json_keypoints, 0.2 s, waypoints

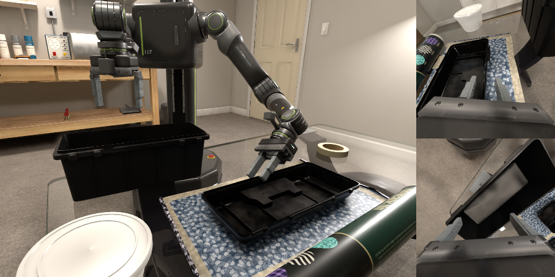R 596 61 231, 0 0 -100, 0 100 0, 110. L 572 445 49, 68 -46 -57, -70 -64 -31, 42. Camera 1156 429 336, -93 -20 -31, -21 98 1
{"right": {"points": [596.6, 60.8, 351.1, 596.3, -4.4, 231.2, 596.3, 125.6, 230.9]}, "left": {"points": [490.9, 500.7, 116.9, 550.7, 425.0, 39.0, 594.0, 465.0, 58.1]}}

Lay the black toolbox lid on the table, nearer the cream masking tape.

{"right": {"points": [596.3, 60.6, 351.1, 596.2, -4.5, 231.1, 596.1, 125.5, 231.0]}, "left": {"points": [497.3, 499.3, 103.0, 557.0, 424.0, 24.6, 600.3, 463.9, 43.8]}}
